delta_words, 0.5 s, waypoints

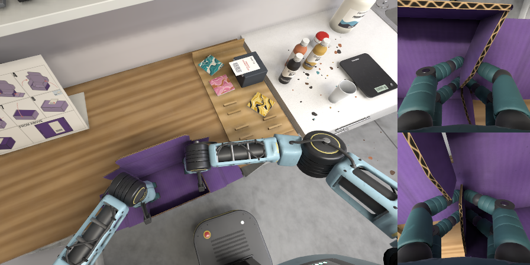R -3 721 168, -2 99 13, -98 0 -18, 0, tips 18 -9 128, 19 6 127, -19 9 129, -19 -7 129. L -174 721 58, -1 100 1, -92 0 -40, 0, tips 19 8 130, 19 -6 130, -19 -7 130, -19 8 131. Base. Camera 1638, 1 92 39, 100 -1 0

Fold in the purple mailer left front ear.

R right 5 up 31 near 4 tipnear 2 ccw 10 open 11t500491501i500510501m500509501r500489500 L left 1 down 12 away 1 tipright 1t500492497i500512495m500512495r500488495 B500500500
